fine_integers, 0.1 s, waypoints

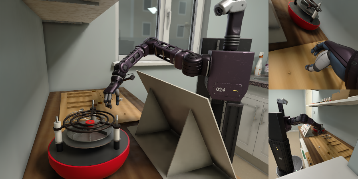R 195 -529 72, 3 10 -99, 94 -34 0, 43, tips 13 11 105, 20 67 105, 5 67 105, -8 34 55, -18 33 50. Base. Camera 974 -199 375, -93 -26 -25, -28 96 2
19458,-52914,7173,-25204,-17671,-1295,4315,1303,1132,10490,1988,6708,10519,489,6705,10494,-847,3378,5512,-1807,3252,4966,0,0,0

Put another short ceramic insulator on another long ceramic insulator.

19388,-52855,7227,-25214,-17676,-1307,4376,1315,1067,10476,1982,6810,10511,486,6710,10490,-857,3305,5464,-1752,3258,4885,-488,-594,-1077
